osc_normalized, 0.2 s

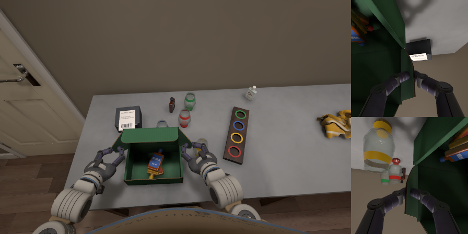R 359 -75 1018, 82 27 -50, -30 95 1, 0, tips 0 -8 146, 0 8 146. L 360 199 1017, 85 -19 -50, 22 98 0, 0, tips 0 10 146, 0 -7 146. Base. Head -4 54. Camera 84 -4 1586, 59 -4 -81, -7 -100 0

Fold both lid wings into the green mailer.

[-0.067, 0.083, -0.015, 0.000, -0.004, -0.002, 0.99, 0.000, 0.000, 0.000, 0.000, 0.000, 0.000, -0.070, -0.093, -0.012, -0.003, -0.021, 0.035, 1.00, 0.000, 0.000, 0.000, 0.000, 0.000, 0.000, 0.000, 0.000, 0.000, 0.000, 0.000]
